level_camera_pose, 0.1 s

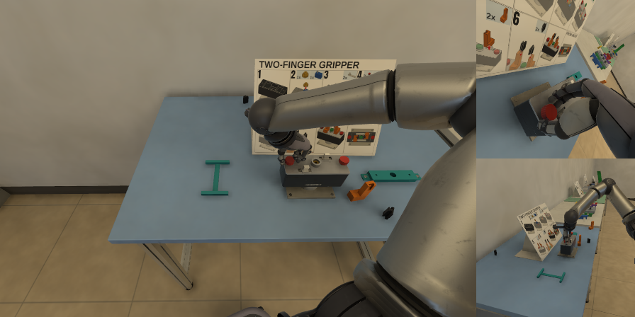R 140 426 369, -1 100 0, 94 1 33, 31, tips 13 18 105, 20 62 106, 5 62 105, -9 35 50. Base. Head -20 49. Camera 539, 0 75 66, 100 0 0
R535607342499600500594501533031t500500500i500500500m500500500r500500500 B500500500 E500500

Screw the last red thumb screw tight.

R535606342500600500560500580032m500499500r500499504
